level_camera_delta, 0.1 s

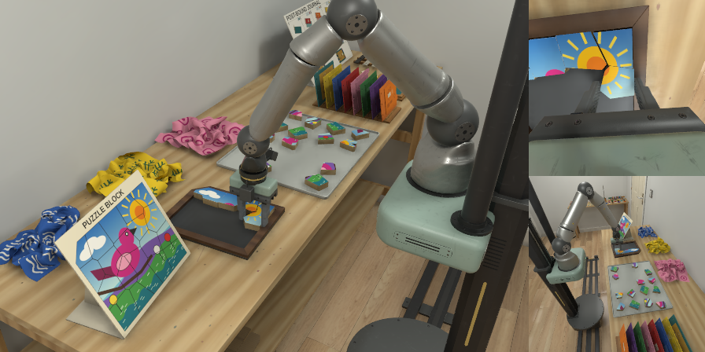R -19 822 1105, 0 100 0, 90 0 -44, 53. Base. Camera 1651, 1 53 85, 100 -1 0

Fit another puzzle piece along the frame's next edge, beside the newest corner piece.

R500501500500500500512 B500500500
